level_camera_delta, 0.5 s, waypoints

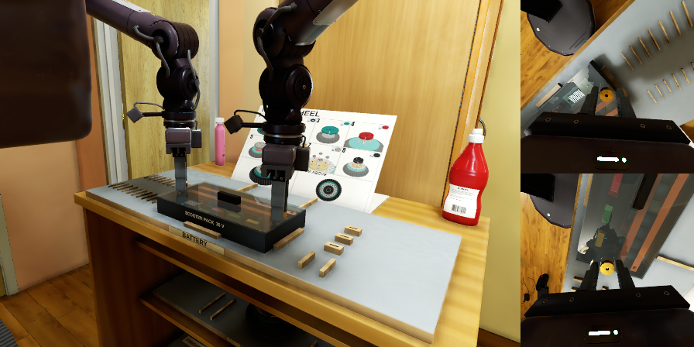R 40 210 528, 0 100 0, 22 0 98, 31. L -164 209 675, 0 100 0, -17 0 99, 31. Base. Camera 280, 1 26 96, 100 -3 0

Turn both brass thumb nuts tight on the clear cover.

R500500500501372501500 L500500500501372500500 B500500500
